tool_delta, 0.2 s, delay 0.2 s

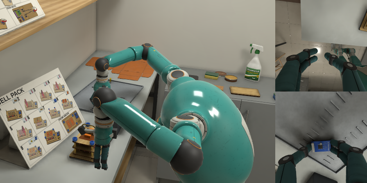R -145 834 1634, 1 100 1, 92 -1 38, 47, tips 0 -32 145, 12 32 146, -12 32 146. L -76 687 934, 0 100 0, 14 0 99, 17, tips 0 18 145, 12 -17 146, -12 -17 147. Base. Camera 858, 2 41 91, 100 -6 0

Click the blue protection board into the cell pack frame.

R500500493500500500484t500514496i500488498m500489498 L500500500500500500501t500500500i500500500m500501500 B500500500
